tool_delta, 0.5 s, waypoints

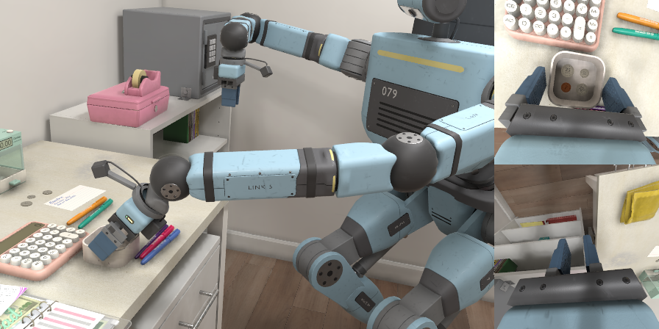R -26 313 1373, -1 100 -1, -22 -1 -97, 24. L -212 452 821, -62 77 18, 28 0 96, 94. Camera 494, 2 34 94, 100 -6 0

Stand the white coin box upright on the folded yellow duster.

R500500500 L496500505500500500497
